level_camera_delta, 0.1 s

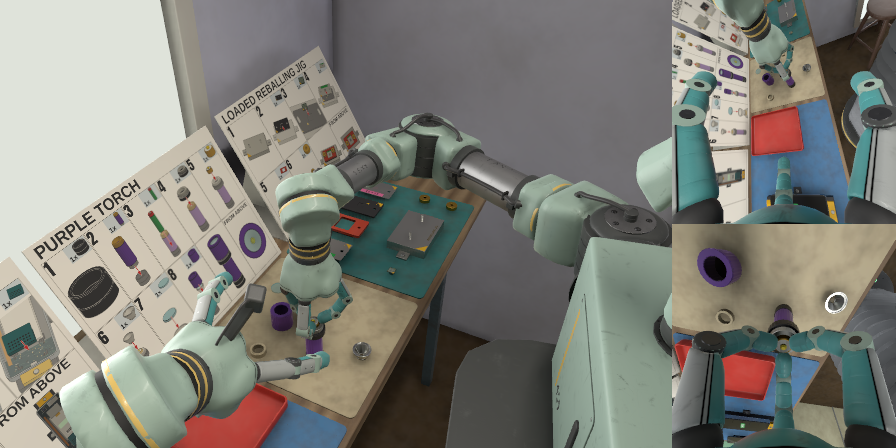R -45 705 659, 0 100 0, 74 0 -68, 15, tips 0 -16 132, 13 7 132, -13 7 132. L -103 512 442, 24 60 77, 96 -5 -26, 142, tips 0 82 147, 71 -41 147, -71 -41 147. Camera 794, -1 61 79, 100 1 0

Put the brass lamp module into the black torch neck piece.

R505487501500498500511t500493500i507504500m493504500 L500500500
